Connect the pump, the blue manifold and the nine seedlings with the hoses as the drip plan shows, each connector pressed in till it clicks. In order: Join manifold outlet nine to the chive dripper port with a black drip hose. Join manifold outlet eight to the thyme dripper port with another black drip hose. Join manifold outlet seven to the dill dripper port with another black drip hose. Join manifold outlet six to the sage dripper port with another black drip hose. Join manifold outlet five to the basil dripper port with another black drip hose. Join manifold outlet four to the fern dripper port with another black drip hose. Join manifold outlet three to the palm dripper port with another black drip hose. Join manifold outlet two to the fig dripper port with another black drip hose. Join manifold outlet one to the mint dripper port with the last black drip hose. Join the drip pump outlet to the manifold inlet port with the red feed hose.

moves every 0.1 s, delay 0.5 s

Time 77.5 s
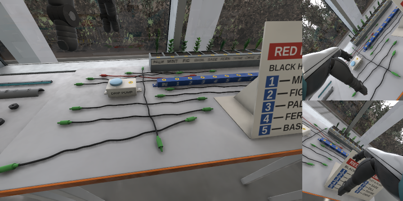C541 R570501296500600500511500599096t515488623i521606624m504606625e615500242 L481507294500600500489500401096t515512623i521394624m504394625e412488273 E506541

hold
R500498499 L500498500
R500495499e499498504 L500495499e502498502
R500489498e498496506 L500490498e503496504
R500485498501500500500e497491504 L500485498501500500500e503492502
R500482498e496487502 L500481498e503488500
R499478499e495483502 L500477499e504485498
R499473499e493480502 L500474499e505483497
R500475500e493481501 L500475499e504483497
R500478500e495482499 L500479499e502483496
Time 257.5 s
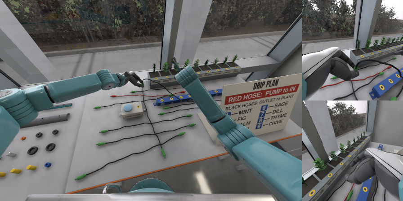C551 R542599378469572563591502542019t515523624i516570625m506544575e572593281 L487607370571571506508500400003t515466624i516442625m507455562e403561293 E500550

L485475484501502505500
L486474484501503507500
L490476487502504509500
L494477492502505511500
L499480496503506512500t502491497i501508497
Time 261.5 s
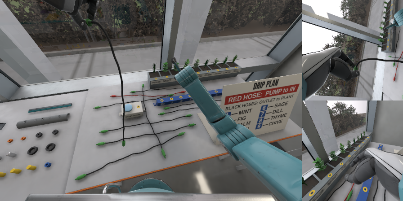C551 R542599378469572563591502542019t515523624i516570625m506544575e572593281 L465518322464583543460528413002t516466624i516442625m507455562e400494276 E500550

hold
hold
hold
hold
hold
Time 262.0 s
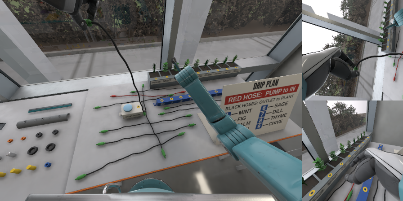C551 R542599378469572563591502542019t515523624i516570625m506544575e572593281 L465518322464583543460528413002t515466624i516442625m507455562e400494276 E500550

hold
hold
hold
hold
hold
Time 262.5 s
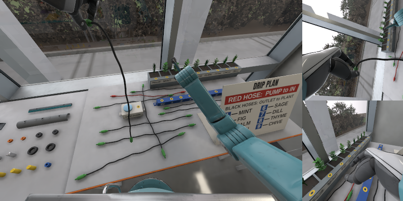C551 R542599378469572563591502542019t515523624i516570625m506544575e572593281 L465518322464583543460528413002t515466624i516442625m507455562e400494276 E500550

hold
hold
hold
hold
hold
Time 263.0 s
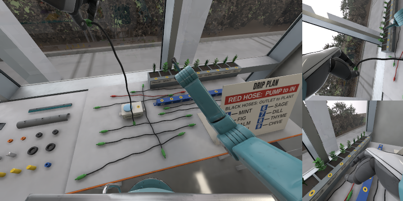C551 R542599378469572563591502542019t515523624i516570625m506544575e572593281 L465518322464583543460528413002t515466624i516442625m507455562e400494276 E500550

hold
hold
hold
hold
hold
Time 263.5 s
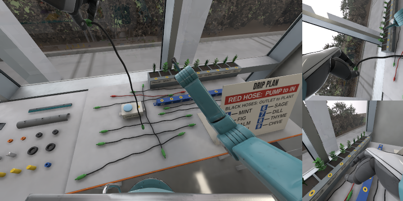C551 R542599378469572563591502542019t515523624i516570625m506544575e572593281 L465518322464583543460528413002t515466624i516442625m507455562e400494276 E500550

hold
hold
hold
hold
hold
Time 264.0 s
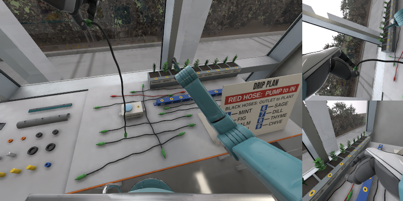C551 R542599378469572563591502542019t515523624i516570625m506544575e572593281 L465518322464583543460528413003t515466624i516442625m507455562e400494276 E500550

hold
hold
hold
hold
hold
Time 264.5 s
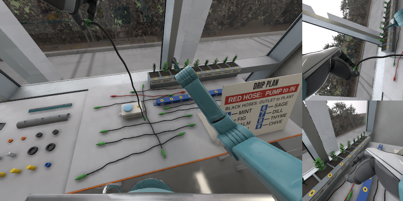C551 R542599378469572563591502542019t515523624i516570625m506544575e572593281 L465518322464583543460528413003t515466624i516442625m507455562e400494276 E500550

hold
hold
hold
hold
hold
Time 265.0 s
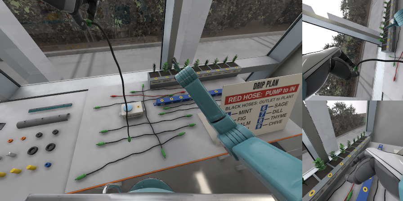C551 R542599378469572563591502542019t515523624i516570625m506544575e572593281 L465518322464583543460528413003t515466624i516442625m507455562e400494276 E500550

hold
hold
hold
hold
hold
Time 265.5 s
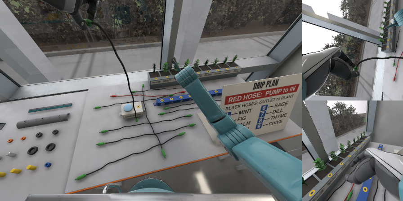C551 R542599378469572563591502542019t515523624i516570625m506544575e572593281 L465518322464583543460528413003t515466624i516442625m507455562e400494276 E500550

hold
hold
hold
hold
hold
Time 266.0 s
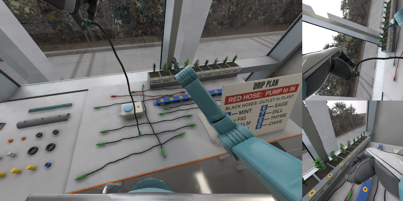C551 R542599378469572563591502542019t515523624i516570625m506544575e572593281 L465518322464583543460528413003t515466624i516442625m507455562e400494276 E500550

hold
hold
hold
hold
hold
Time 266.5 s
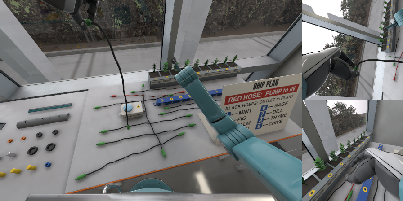C551 R542599378469572563591502542019t515523624i516570625m506544575e572593281 L465518322464583543460528413003t515466624i516442625m507455562e400494276 E500550

hold
hold
hold
Lt501490497i501507498
hold
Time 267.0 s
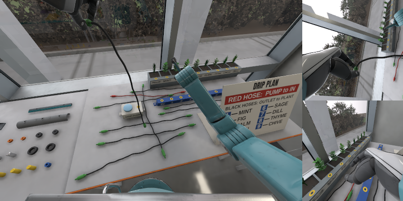C551 R542599378469572563591502542019t515523624i516570625m506544575e572593281 L465518322464583543460528413003t515466624i516442625m507455562e400494276 E500550

hold
hold
hold
hold
hold
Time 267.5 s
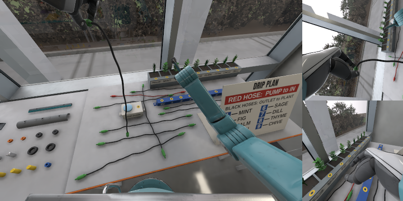C551 R542599378469572563591502542019t515523624i516570625m506544575e572593281 L465518322464583543460528413002t515466624i516442625m507455562e400494276 E500550

hold
hold
hold
hold
hold
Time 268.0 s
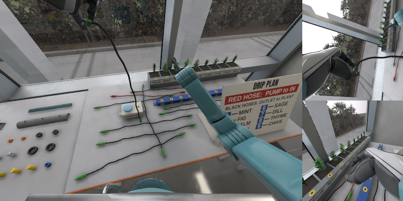C551 R542599378469572563591502542019t515523624i516570625m506544575e572593281 L465518322464583543460528413002t515465624i516441625m507455562e400494276 E500550

hold
hold
hold
hold
hold
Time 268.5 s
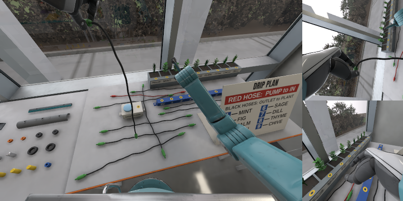C551 R542599378469572563591502542019t515523624i516570625m506544575e572593281 L465518322464583543460528413002t515465624i516441625m507455562e400494276 E500550

hold
hold
hold
hold
hold
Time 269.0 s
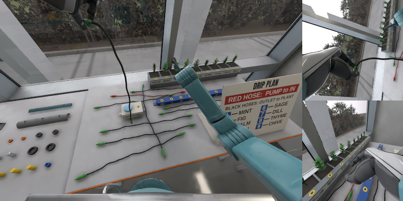C551 R542599378469572563591502542019t515523624i516570625m506544575e572593281 L465518322464583543460528413002t515465624i516441625m507455562e400494276 E500550

hold
hold
hold
hold
hold
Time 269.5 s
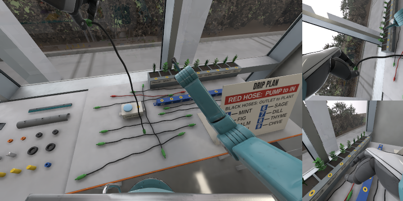C551 R542599378469572563591502542019t515523624i516570625m506544575e572593281 L465518322464583543460528413002t515465624i516441625m507455562e400494276 E500550

hold
hold
hold
hold
hold
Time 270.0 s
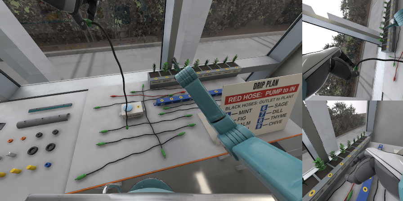C551 R542599378469572563591502542019t515523624i516570625m506544575e572593281 L465518322464583543460528413002t515465624i516441625m507455562e400494276 E500550

hold
hold
hold
hold
hold
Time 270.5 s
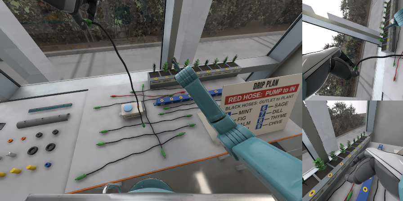C551 R542599378469572563591502542019t515523624i516570625m506544575e572593281 L465518322464583543460528413002t515465624i516441625m507455562e400494276 E500550

hold
hold
hold
hold
hold
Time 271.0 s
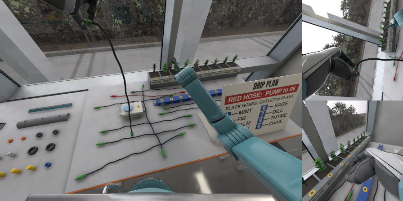C551 R542599378469572563591502542019t515523624i516570625m506544575e572593281 L465518322464583543460528413002t515465624i516441625m507455562e400494276 E500550

hold
hold
hold
hold
hold
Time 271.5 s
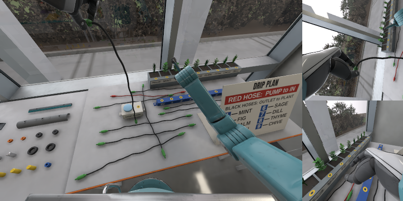C551 R542599378469572563591502542019t515523624i516570625m506544575e572593281 L465518322464583543460528413002t515465624i516441626m507455562e400494276 E500550

hold
hold
hold
hold
hold
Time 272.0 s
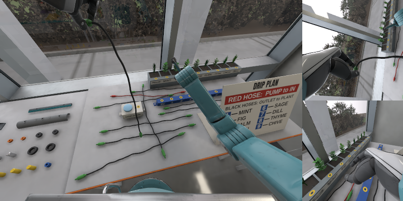C551 R542599378469572563591502542019t515523624i516570625m506544575e572593281 L465518322464583543460528413002t515465624i516441626m507455562e400494276 E500550

hold
hold
hold
hold
hold
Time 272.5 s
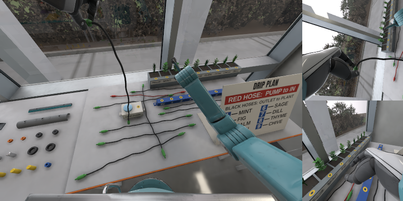C551 R542599378469572563591502542019t515523624i516570625m506544575e572593281 L465518322464583543460528413002t515465624i516441626m507455562e400494276 E500550

hold
hold
hold
hold
hold
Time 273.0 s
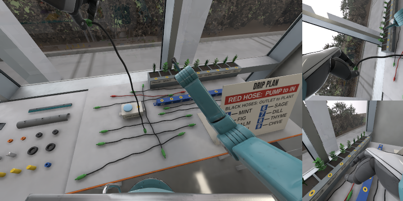C551 R542599378469572563591502542019t515523624i516570625m506544575e572593281 L465518322464583543460528413002t515465624i516441626m507455562e400494276 E500550

hold
hold
hold
hold
R496498494500496500500 L500512500
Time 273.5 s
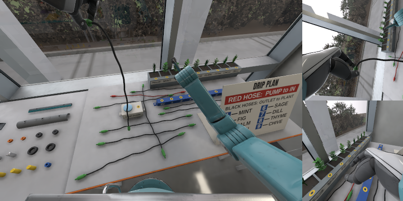C551 R542599378469572563591502542019t515523624i516570625m506544575e572593281 L465518322464583543460528413002t515465624i516441626m507455562e400494276 E500550

R491497486500492500500 L500523500
R483503474501487500500 L500520500
R477510465501483500500 L500509500
R474515459500482500500e518515474
R474518458500482500500e520513473 L500501499
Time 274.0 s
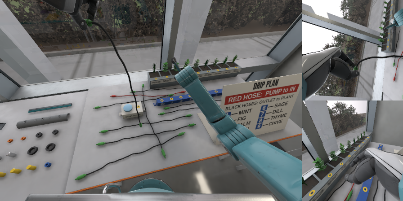C551 R542599377468572562590502543019t515523624i516570625m506544575e572593281 L465518322464583543460528413002t515465624i516441626m507455562e400494276 E500550

R475520458500481500500
R476521458500481500500
R478522457500481500500 L500500500
R478522457500481500500e521503474
R479520457500480501500e522500477 L500501500
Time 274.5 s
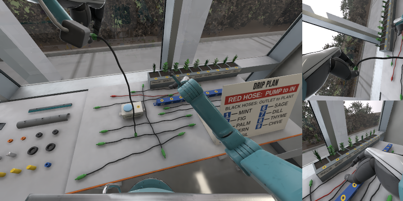C551 R530603361453571553576501565019t515523624i516570625m506544575e579599272 L465525322464583543460528413002t515465624i516441626m507455562e399497278 E500550

R481518457500481501500e522498478
R484515455500481500500e522497480
R485513455500481500500e521495482 L500501500
R483514460500483500500e515496485
R481517467500486500500e506499489
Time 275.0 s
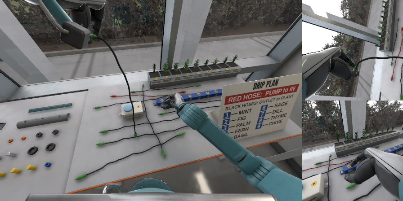C551 R517615337438571534549501587019t515523624i516570625m506544575e588604257 L465525322464583543460528413002t515465624i516441626m507455562e399497278 E500550

R479519480500490500500 L500501500
R480519492500494500500
R487512499
R496505500
hold
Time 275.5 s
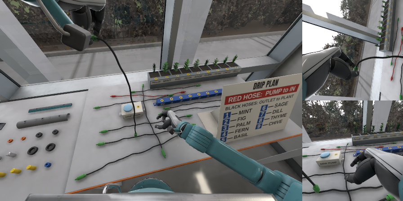C551 R508622314431571513518500598019t515523624i516570625m506544575e598602246 L465526322464583543460528413002t515465624i516441626m507455562e399497278 E500550

hold
hold
hold
R500500500
hold
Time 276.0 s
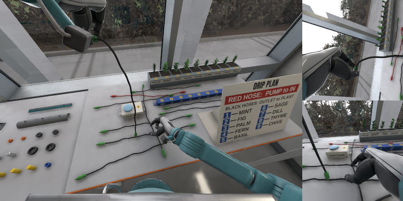C551 R501629310430571508511500599019t515523624i516570625m506544575e595604245 L465526322464583543460528413002t515465624i516441626m507455562e399497278 E500550

hold
R492501497499500501500
R485502494497500503500
R482503492497500503500
R482502492497500503500
R482502493497500503500
R482503493497500502500
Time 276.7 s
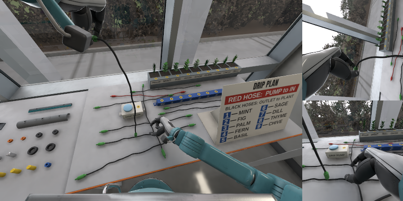C551 R501629310430571508511500599019t515523624i516570625m506544575e595604245 L465526322464583543460528413002t515465624i516441626m507455562e399497278 E500550

R482503492497500502500e487505501
R482502493497500503500
R484501496498500502500
R485501498
R491500500
